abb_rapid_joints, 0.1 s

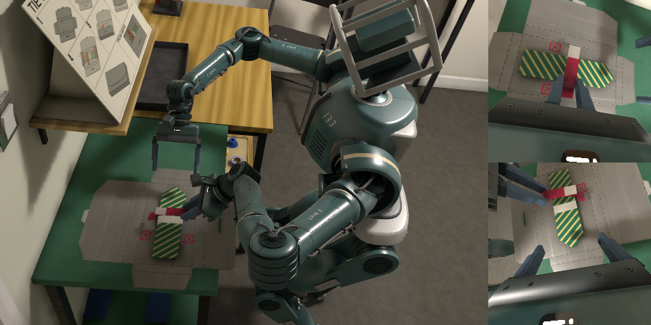R joints 91 19 -95 81 -65 55 -41, 495 69 87, -5 59 -80, 100 9 0, 102. L joints 108 55 -122 137 -138 69 98, 437 197 66, 64 0 -77, 4 -100 4, 23. Torso joints 303. Base. Camera 311 911 989, 0 -71 -71, -99 -10 10
T_ROB_R: MoveAbsJ [90.7,18.7,-95.4,81.1,-65.4,55.4,-41.0], vmax, fine, tool0;
T_ROB_R: g_MoveTo 101.6;
T_ROB_L: MoveAbsJ [107.6,55.0,-121.7,137.0,-138.2,69.1,98.3], vmax, fine, tool0;
T_ROB_L: g_MoveTo 23.4;
Set_torso [302.5];
Set_base [0.0,0.0,0.0];

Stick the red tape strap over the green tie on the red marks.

T_ROB_R: MoveAbsJ [90.7,18.7,-95.4,81.1,-65.5,55.3,-41.0], vmax, fine, tool0;
T_ROB_R: g_MoveTo 104.6;
T_ROB_L: MoveAbsJ [106.6,53.2,-121.7,137.1,-139.7,73.0,101.5], vmax, fine, tool0;
T_ROB_L: g_MoveTo 18.4;
